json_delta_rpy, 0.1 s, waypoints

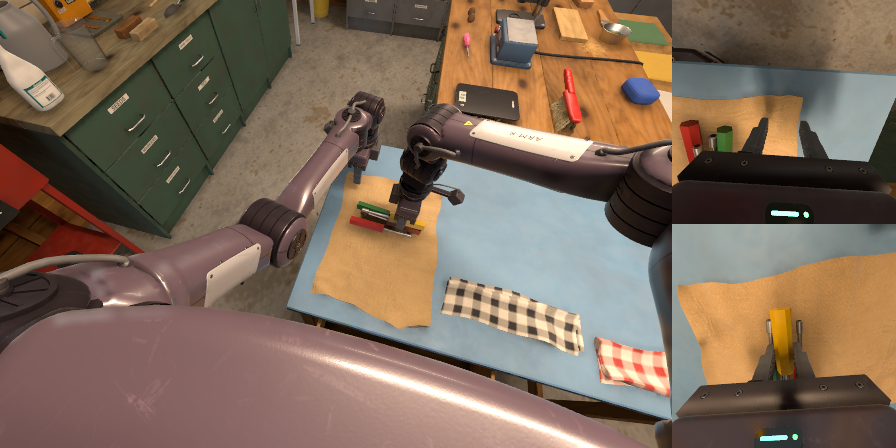R 526 -45 919, 0 0 -100, -100 5 0, 24. L 655 95 915, 0 0 -100, 100 -4 0, 44. Base. Camera 124 18 1517, 49 14 -86, 27 -96 0

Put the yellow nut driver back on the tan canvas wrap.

{"right": {"position": {"x": 0.0, "y": -0.1, "z": 0.2}, "rotation": {"roll": 0.0, "pitch": 0.3, "yaw": 0.0}, "grip": 0.27}, "left": {"position": {"x": -0.6, "y": -0.4, "z": -0.8}, "rotation": {"roll": 0.2, "pitch": -0.3, "yaw": -0.2}}, "base": {"forward": -0.1, "left": 0.0, "turn_left": 0.0}}
